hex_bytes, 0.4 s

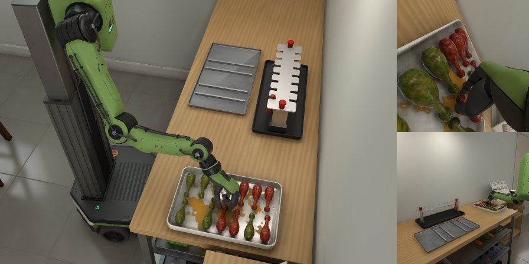R 78 1181 721, -13 87 -48, 97 0 -26, 9, tips 15 30 124, 16 64 125, 6 44 74, -10 40 66. Base. Camera 1200, -1 74 67, 100 1 0

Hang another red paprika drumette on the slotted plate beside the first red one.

800800800800800800FFF8018257F67FF7DA7F88018007D88008007DB800800800
